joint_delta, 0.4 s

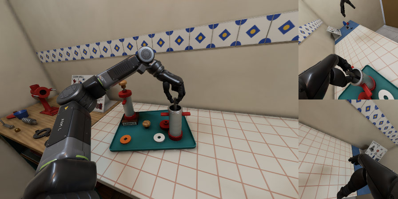R joints 117 43 -63 94 -103 105 -134, 528 -219 1140, -1 0 -100, 100 0 -1, 96, tips 15 -12 123, 21 106 124, 4 106 125, -13 107 122, -28 104 102. L joints 135 66 -105 86 130 -77 -40, 497 318 1065, 4 -7 -100, -46 89 -8, 7, tips 15 -36 125, 24 -58 125, 6 -56 125, -10 -43 56, -22 -41 51. Torso joints 189. Head 47 21. Camera 138 69 1301, 58 68 -46, 72 -69 -11

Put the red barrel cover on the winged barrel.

L521493495491503491516521t500511500i500489500m500487500r500503504l501502505
